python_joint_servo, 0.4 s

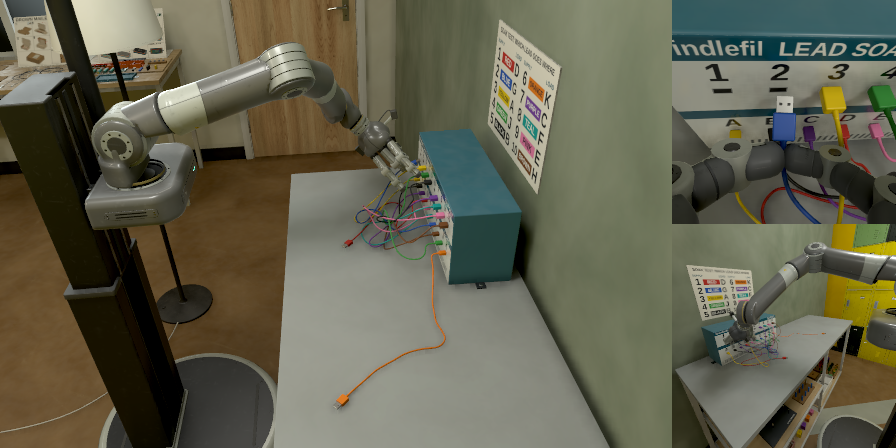R joints 5 70 55 94 81 -79 43, 750 272 144, 72 -16 -68, -16 -99 7, 0, tips 0 -11 159, 30 98 175, 0 8 162, -30 98 175. Torso joints 889. Base. Camera 477 -1133 893, 3 83 -55, 100 -7 -5
arm.servo_j([0.082, 1.215, 0.958, 1.635, 1.415, -1.374, 0.743])
arm.gripper.move(0.000)
arm.move_thumb(0.000, -0.011, 0.159)
arm.move_index(0.030, 0.098, 0.175)
arm.move_middle(0.000, 0.008, 0.162)
arm.move_ring(-0.030, 0.098, 0.175)
torso.move(0.889)
base.move(0.000, 0.000, 0.000)

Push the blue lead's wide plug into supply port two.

arm.servo_j([0.080, 1.225, 0.953, 1.621, 1.404, -1.364, 0.736])
arm.move_thumb(0.000, -0.008, 0.157)
arm.move_index(0.030, 0.108, 0.169)
arm.move_middle(0.000, 0.003, 0.159)
arm.move_ring(-0.030, 0.108, 0.169)
